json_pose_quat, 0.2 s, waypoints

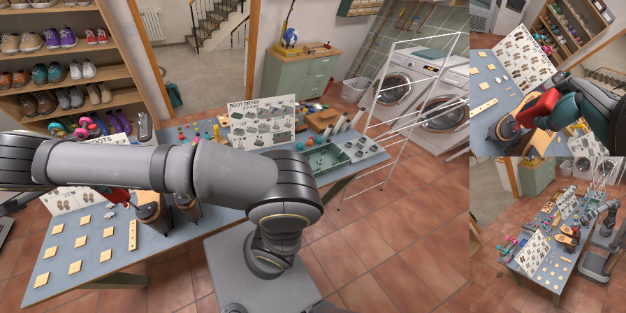R 315 353 402, -1 1 -100, 98 20 0, 36, tips 12 15 104, 17 64 105, 3 64 105. Base. Head -22 50. Camera 10 130 742, 60 -24 -76, -37 -93 0
{"arm": {"position": [0.315, 0.353, 0.402], "rotation": [0.004, -0.632, -0.775, -0.001], "gripper": 0.036, "thumb": [0.012, 0.015, 0.104], "index": [0.017, 0.064, 0.105], "middle": [0.003, 0.064, 0.105]}, "base": [0.000, 0.000, 0.000], "head": [-0.382, 0.872]}

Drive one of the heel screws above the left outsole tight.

{"arm": {"position": [0.315, 0.353, 0.395], "rotation": [0.004, -0.633, -0.774, 0.002], "gripper": 0.021, "thumb": [0.014, 0.042, 0.096], "index": [0.017, 0.047, 0.101], "middle": [0.003, 0.052, 0.102]}, "head": [-0.382, 0.871]}
